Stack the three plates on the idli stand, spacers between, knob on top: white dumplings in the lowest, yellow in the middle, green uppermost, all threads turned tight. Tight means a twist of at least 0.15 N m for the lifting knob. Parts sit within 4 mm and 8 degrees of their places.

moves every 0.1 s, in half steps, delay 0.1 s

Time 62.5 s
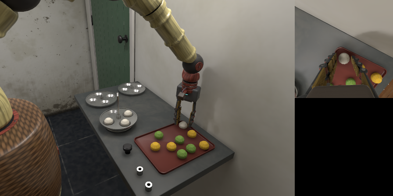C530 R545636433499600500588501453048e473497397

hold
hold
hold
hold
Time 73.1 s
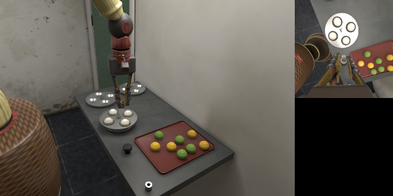C530 R477597414501600499596500530019e422447377

R466440583
R471450568
R479462551
R489478527
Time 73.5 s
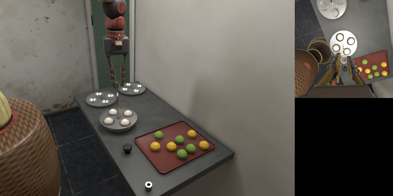C530 R470585433500600500595500530019e414443380

hold
hold
hold
hold
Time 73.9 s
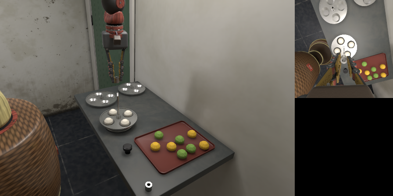C530 R469583435499600500595500530019e414443380

hold
hold
R503498498
hold
hold
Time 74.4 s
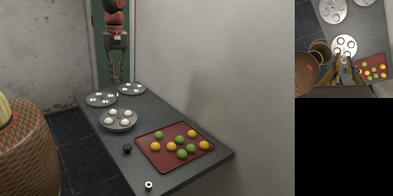C530 R469583435500600500595500530019e414443381

hold
hold
R499518496
R499538496
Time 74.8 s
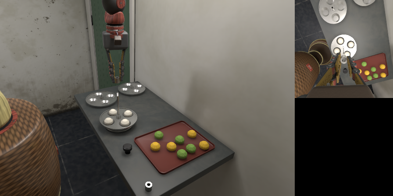C530 R469585435500600500595500530019e414444381

R499548496
R501538497
R498526497
R498516497
